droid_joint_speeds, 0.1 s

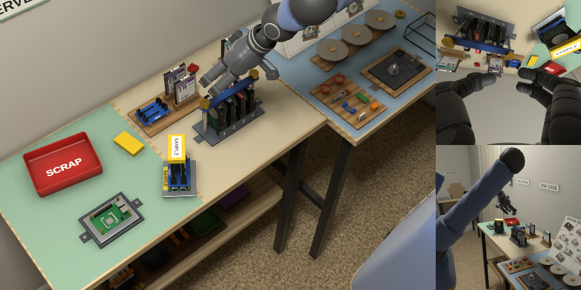R joints 134 11 -101 116 -64 7 93, 654 192 229, 47 23 -85, -32 94 8, 37, tips 0 -34 160, 15 26 160, -15 26 160. Torso joints 443. Camera -95 732 1170, 50 -36 -79, -58 -81 0

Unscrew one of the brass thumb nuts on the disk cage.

[-0.17, -0.09, 0.04, -0.40, -0.22, 0.48, 1.04, 0.79, 0.000, 0.000, 0.000, 0.000, 0.000, 0.000, 0.000, 0.000, 0.000, 0.003]
